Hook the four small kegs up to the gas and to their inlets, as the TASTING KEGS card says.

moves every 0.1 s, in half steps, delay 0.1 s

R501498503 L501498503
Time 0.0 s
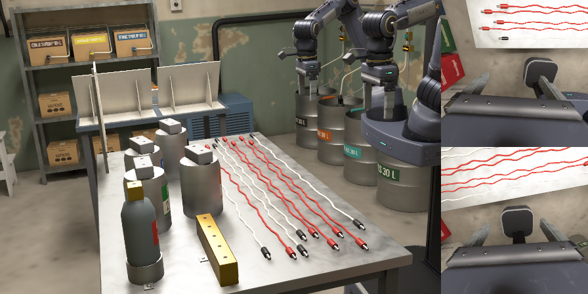C518 R570599668500600500484500599110e617521729 L600590564500600500484500599110e668517602

R501494503 L501492503
R503480502e500482500 L501478503e500482500
R503462502e500464500 L503462502e500464500
R502450501e500454500 L503450502e500454500
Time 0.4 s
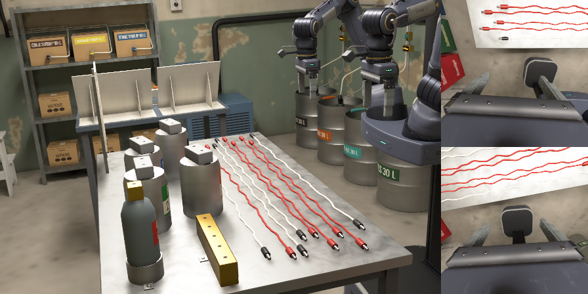C518 R571596668500600500484500599110e617520729 L600587564500600500484500599110e667516602

R501452503e500458500 L503452504e498456499
R501458503e498458499 L501456503e498458499
R503474504e497466498 L501472503e497466498
hold
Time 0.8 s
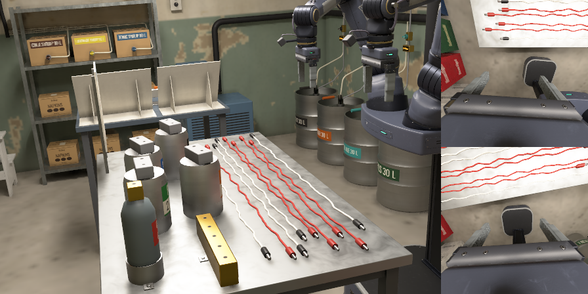C518 R570587668500600500484500599110e617510729 L600577564500600500484500599110e668507602

R502498501
hold
hold
R503498504
R501500507500498500460 L502500501498502499460
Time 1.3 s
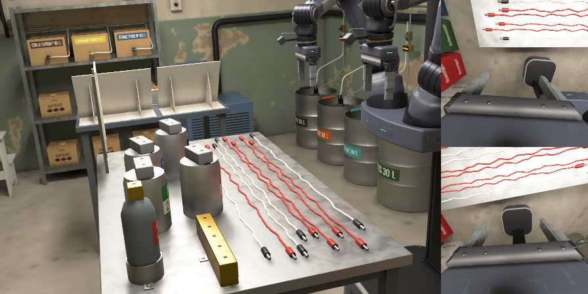C518 R570587668500600500484500599110e617508729 L600577564500600500484500599110e667505602

R495506513503494499460 L497506501498504499460
R485514526505490496460 L491518500497510496460
R476524544508482493500 L485530498495516493500
R468534558511476492460 L479542497492522489460
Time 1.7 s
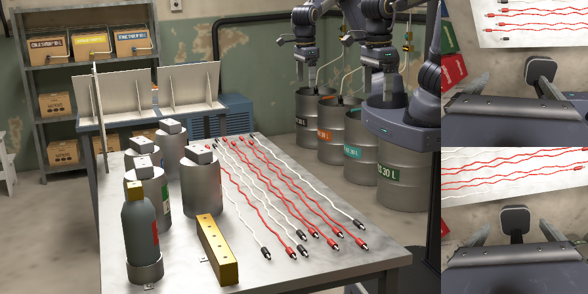C518 R569588671501600502480498598100e615509729 L599579564501600499487501599108e666505601

R463540566514470492460 L475548495490526485460
R458542571515468490460 L472552493490530485460
R456542574515468490462 L470552492490530485461
R455544576517466491500 L473554492490530485500
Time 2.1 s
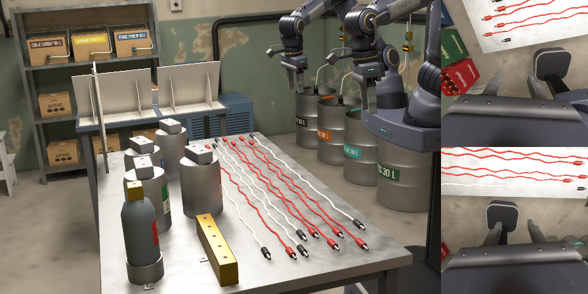C518 R561596683507599512460492591049e609513730 L593589563510599492506508600050e656509598

R457544572517466491500 L473552492489530487500
R457544572517468491500 L473554492489530487500
R456542574515468490500 L470554492490528485500
R456542574515468490500 L470554492490528485500
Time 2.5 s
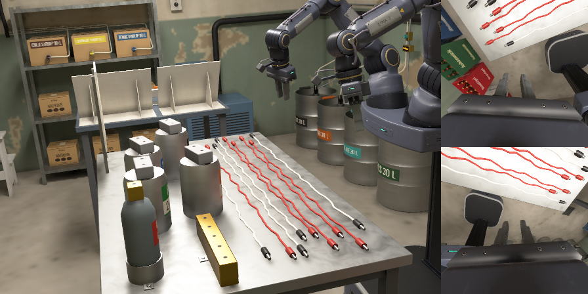C518 R552606699509596526439485578025e601519731 L587601560518597481529513595025e645514595

R457542572517468491500 L470552492489530487500
R454544573517466491500 L471552491489530487500
R454544573515466490500 L468552491490530485500
R455542571514468492500 L468552491490530485500
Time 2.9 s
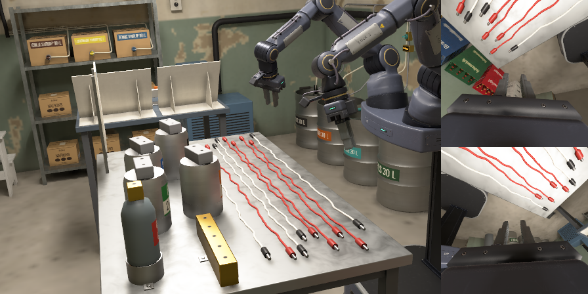C518 R542615714509592539421483559025e594526731 L580613558523593470550515585025e633521594

R455540571516468493500 L470552492489530487500
R453542572517466491500 L468552491489530487500
R452544574517466491500 L468554491490530485500
R453542572517466491500 L468554491490530485500
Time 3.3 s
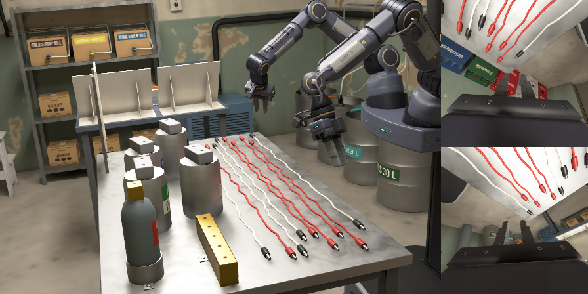C518 R532624729505586550408484537025e588533732 L573624556525587458568515571025e622529595

R454540570515466490500 L471552491490528485500
R458542566515468490500 L476550489489528487500
R461548561516468493500 L482554487489530487500
R469554551516468493500 L490554485490530485500
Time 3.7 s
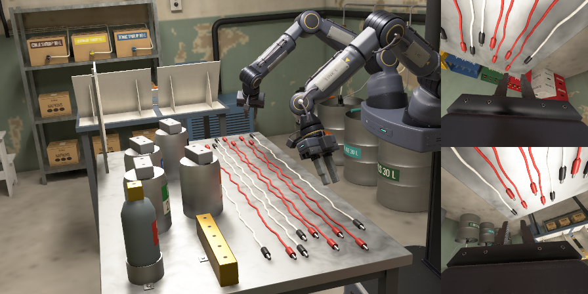C518 R522634744499580560401490512025e583542734 L567636554524581447583511554025e613539596

R477560540514468492500 L498556483490530485500
R485562531512470491500e481546501 L504554481492530486500
R493560521511474492500e484542496 L505550482491526488500
R496550516509480496500e487536495 L503540486491520491500
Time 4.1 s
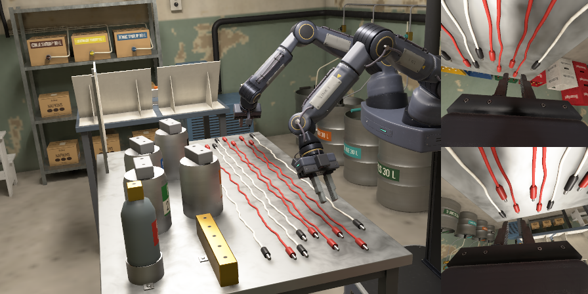C518 R517646753490574566401496489025e579551734 L565648550520575437594504534025e607547598

R499534511506486497500 L502526492495514493500
R501518507504492497500 L503514495497510496500
R501506503502496501500
L502500501
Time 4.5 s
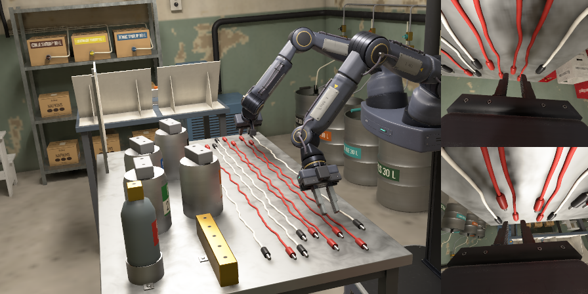C518 R516654755485571569403501478025e577556733 L565654548517571432597500523025e604551599

hold
hold
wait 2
R503496502 L504496500
hold
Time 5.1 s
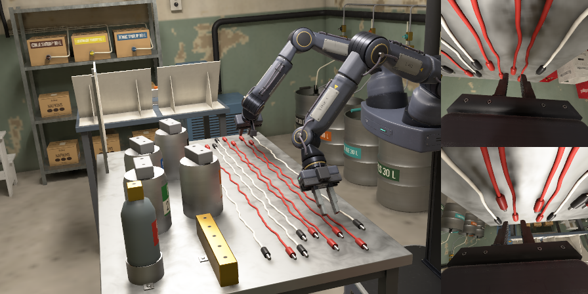C518 R516654755484571569403500477025e577556733 L565654548516571431597500523025e604551599

hold
hold
R497506510500498500500 L503504490
R495512518 L503510479
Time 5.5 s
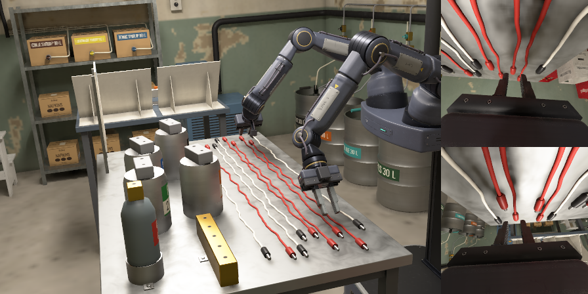C518 R516654755484571569403500477025e577556733 L565654548516571431597500523025e604551599

R493520526500498500500 L505518471
R492522527 L507520472
R493522528 L509522471
R494518527 L507520474
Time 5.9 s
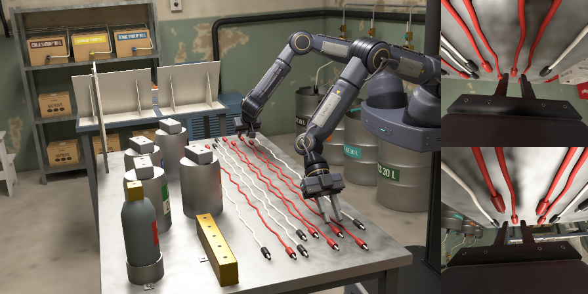C518 R514659760483571569403500476025e576559735 L566658542517571431597500523025e604555596

R497516521 L508516482
R498512515 L505512487
R500506509 L502506492e501514489
R502504505 L502504497
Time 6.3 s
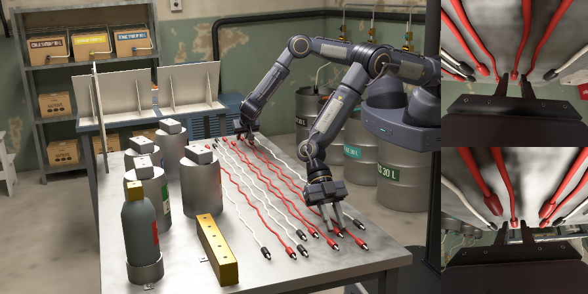C518 R513662764483571569403500476025e575562736 L567662538516571431597500523025e604558594

R503502504 L503502499
hold
hold
R503498499500500500475 L502498501500500500475
hold
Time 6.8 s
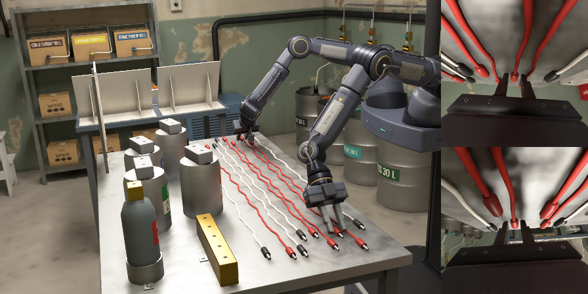C518 R513662765483571569403500476025e575563737 L567662537516571431597500523025e604559593

hold
hold
hold
hold
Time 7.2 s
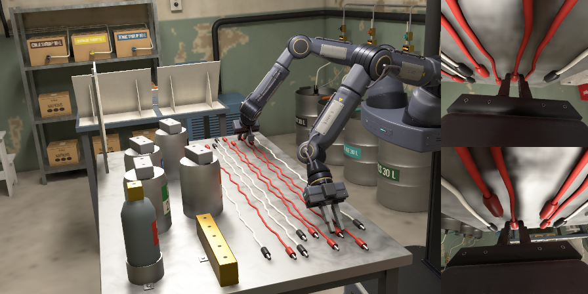C518 R513662765483571569403500476016e575563737 L567663537516571431597500523016e604559593

hold
hold
R499488497 L504486505
R498474492497502501500 L506470510502498501500
R495452484494504503500 L508448518506496506500
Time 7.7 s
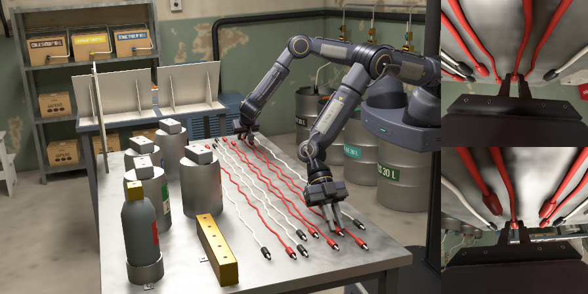C518 R513661764483571569403500476015e575562737 L567661538516571431597500523015e604558593

R494434478489508508500 L510432526511496509500
R492420473481514510500 L510416531519494511500
R493416471475520511500 L508410534526492515500
R494416474473522515500 L504412539530490517500
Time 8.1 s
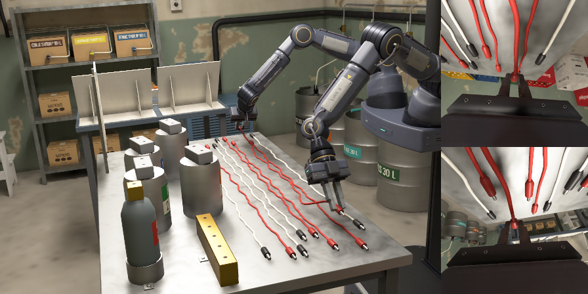C518 R511647759484577562402492484015e578553738 L569646543514578440596504527015e611544593

R494412474472522517500 L495412545531488518500
R495414472471522516500 L485418551531490518500
R495416472472522514500 L477422558530490517500
R496412470471522516500e528460527 L472422562530490517500
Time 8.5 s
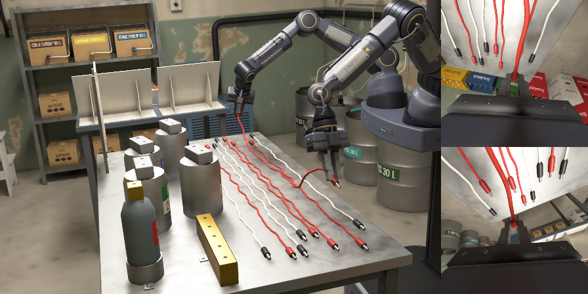C518 R509629753483586548402480503015e584541743 L567629553507591459593509535015e625530590

R498414471471522516500e528462527 L469422563531490518500
R500412472471522516500e528464523 L468426565531490518500
R496412470472522517500 L465430567530490519500
R497412469473522515500 L461444574530488519500
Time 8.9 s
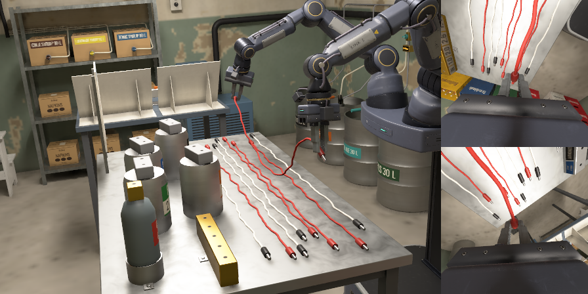C518 R508611747479592533407471523015e591532749 L560613567497598480589512544015e633524590

R495412468472524514500 L454452582531488518500
R493418459471522516500 L448468588531490518500
R491428451471522516500 L445476590530492519500
R487440438471522516500 L445480593530490519500
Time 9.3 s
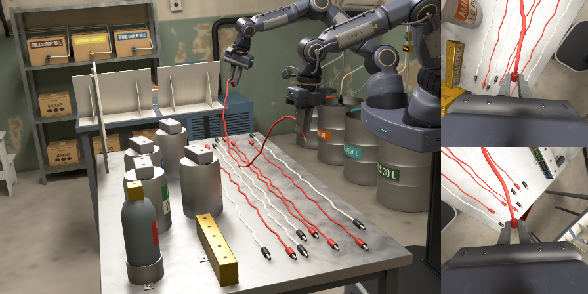C518 R507594739473595518416468544015e596525751 L550605584485599501584512554015e634523591

R484450427472522517500 L444480592530490517500
R482460419472522517500 L444478592530490517500
R480460413471522516500 L443478594530490519500
R478462412471522516500 L443478594530490519500
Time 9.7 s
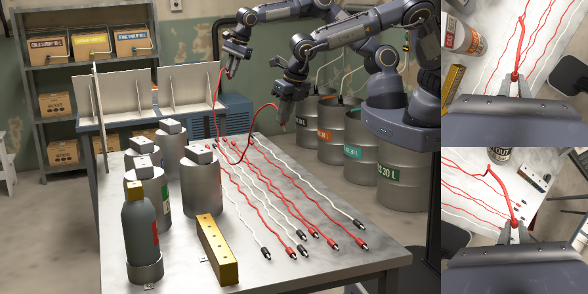C518 R502584723464593503429470564015e598523748 L538600603472594521578509562015e631524591

R480462413472522517500 L445476593530490519500e480520495
R479462415472520517500 L445476590530490519500
R479458415472520517500 L446476589530490519500
R481462423473520515500 L449478584529490518500
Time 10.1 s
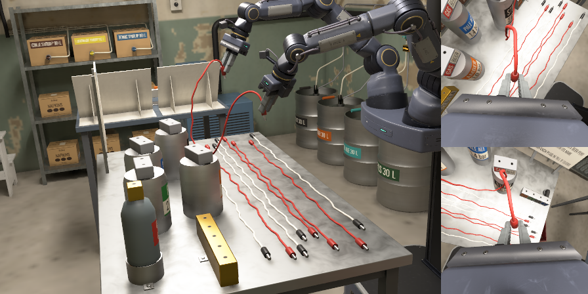C518 R497576705453588492443477579015e597523742 L526596623458583538572505569015e627527591

R484468434476518514500 L457480572523492515500
R489476450482512511500 L470484554516494512500
R494484469490508506500 L481488533511496509500
R498492487494504503500 L493494517
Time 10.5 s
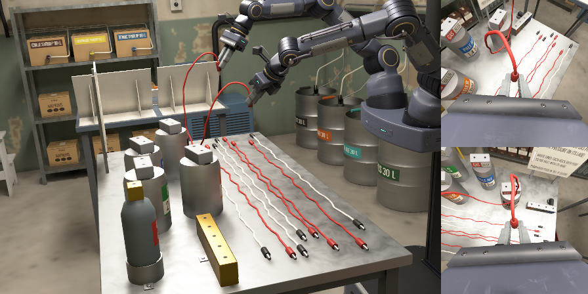C518 R494570692445582485454485588015e597523736 L518592636449572547568501573015e623531593

hold
R503498502
hold
hold
hold
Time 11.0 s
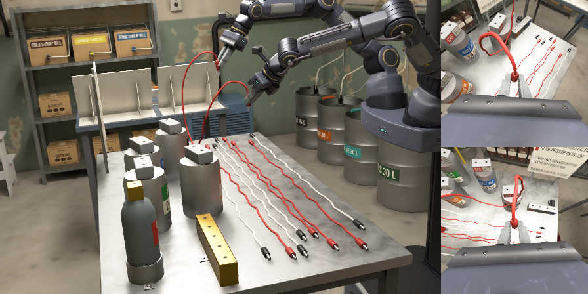C518 R494570691444581484455487589015e597523736 L517592637448570548568500574015e622531592

L502498501 B502500502
B507501506
B515501513
B524502520
B532503527
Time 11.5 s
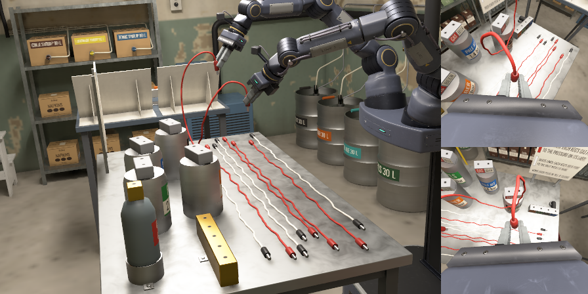C518 R491569687444581483454487588015e593523734 L515592634447570547566500575015e621531591

B539505532
R503498499502500501500 B546505538
B553506544
B556507547
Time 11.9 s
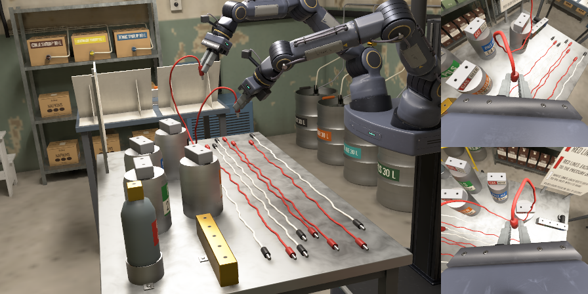C518 R477569665446581478446486583015e574523721 L506592615443570542559500581015e614531581

B560508551
B563508553
B566509556
B566509556
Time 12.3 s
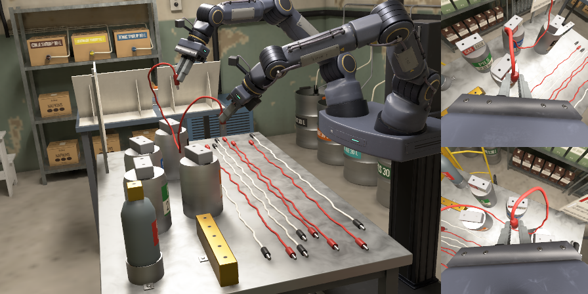C518 R458570628449581471434486574015e547523697 L494592582437570533547500588015e607531565

B566509556
B565508555
B562508552
B559507550
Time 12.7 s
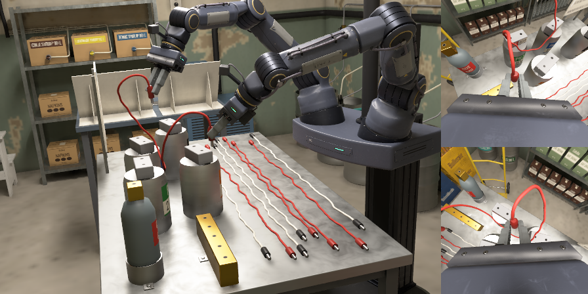C518 R444570583455581463423486562015e521523666 L487592544433570523532500595015e602531546

B555507546
B550506542
B544505537
B537504532
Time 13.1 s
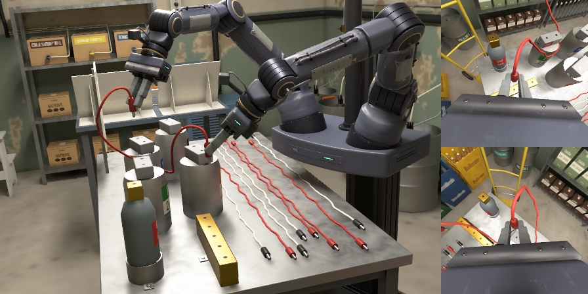C518 R438570545460581457415486551015e503523638 L486592512430570513519500598015e600531530

B530503525
B522502518
B514501512
hold
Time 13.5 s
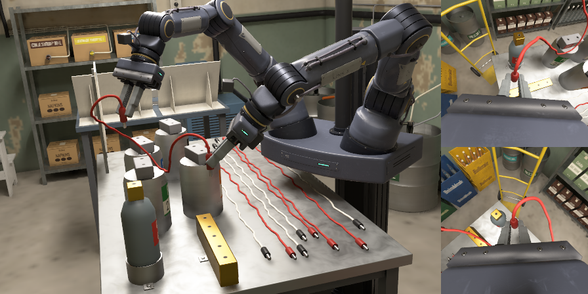C518 R438570523464581454412486545015e495523621 L488592494429570508511500599015e600531520

hold
hold
hold
hold
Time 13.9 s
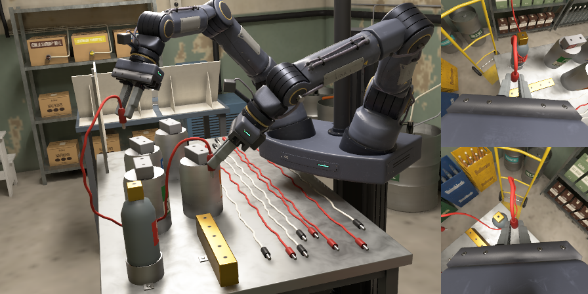C518 R438569521464581454411486544015e494523619 L489592492429570507510500599015e600531519

hold
hold
hold
hold
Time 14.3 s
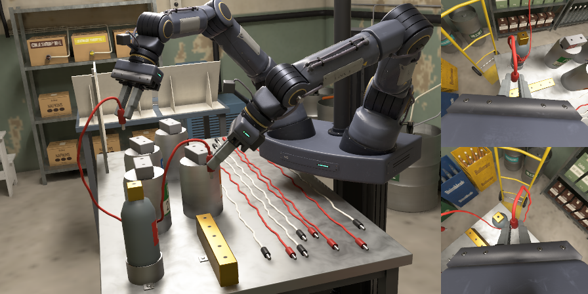C518 R438570521464581454411486544015e494523619 L488592492429570507510500599015e599531519

hold
hold
hold
R503500495496502500500 L501510503
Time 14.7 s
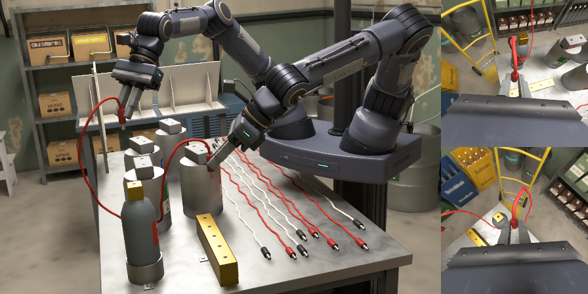C518 R438570521464581454411486544015e494523619 L488592492429570507510500599015e599531519

R507500483494504499500 L503524502
R513502468488508498500 L506546501
R518504455480512498500 L508564502
R521510446478516499500 L510582503
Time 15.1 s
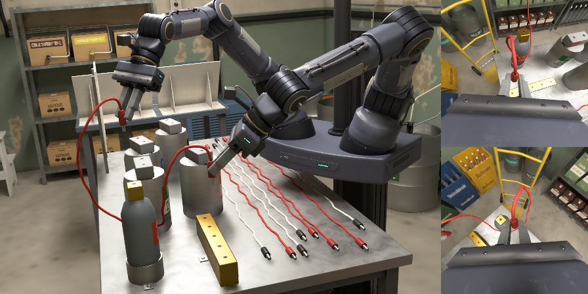C518 R439570517463579451413489547015e494524617 L489597492429570507510500599015e599533518

R521516446479516497500 L510588503
R518534455481512496500 L511594501
R511552472487508499500 L511594504
R505566487493504501500 L510590506
